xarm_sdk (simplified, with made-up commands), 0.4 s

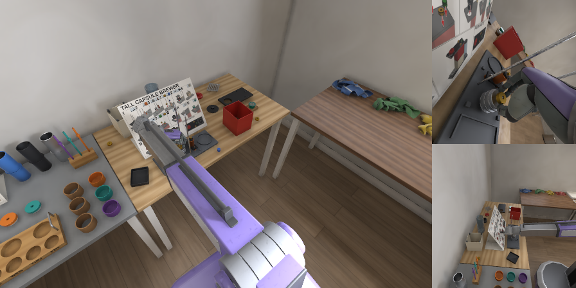R 716 -99 73, -28 -12 -95, -10 -98 15, 21, tips 9 29 122, 23 66 122, 6 65 123, -8 28 67, -17 31 59. Base. Camera 22 128 894, 55 -36 -75, -55 -84 0
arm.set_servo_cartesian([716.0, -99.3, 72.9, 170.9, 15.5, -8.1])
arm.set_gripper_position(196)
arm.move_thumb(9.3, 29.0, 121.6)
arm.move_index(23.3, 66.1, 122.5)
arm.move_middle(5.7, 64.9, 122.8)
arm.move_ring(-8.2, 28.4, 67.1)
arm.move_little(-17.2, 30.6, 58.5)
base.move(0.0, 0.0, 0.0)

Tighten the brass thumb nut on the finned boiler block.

arm.set_servo_cartesian([718.3, -99.1, 72.4, 171.1, 15.4, 3.8])
arm.set_gripper_position(306)
arm.move_thumb(16.4, 22.4, 121.9)
arm.move_index(24.2, 70.8, 123.4)
arm.move_middle(6.7, 71.4, 123.0)
arm.move_ring(-8.3, 31.6, 77.6)
arm.move_little(-18.3, 32.7, 70.3)
base.move(-0.1, 0.2, 0.0)
